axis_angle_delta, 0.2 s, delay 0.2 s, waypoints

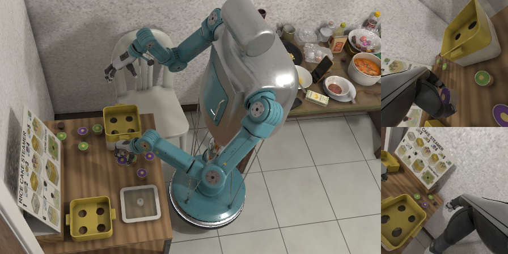R 467 -210 298, 0 0 -100, 100 0 0, 96, tips 15 -12 123, 21 106 124, 4 106 125. L 531 92 125, 22 21 -95, -65 76 2, 24, tips 15 -19 125, 15 -71 126, 6 -44 64. Base. Camera 664 953 1624, -25 -52 -81, -95 28 12

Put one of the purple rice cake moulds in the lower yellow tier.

right position: 0.0 0.0 0.0
left position: 0.0 -9.0 5.1; rotation: -0.17 0.00 -0.99 1.8; gripper: 0.9; thumb: 0.0 -1.3 -0.2; index: 0.1 1.2 -0.2; middle: 0.0 0.0 0.0
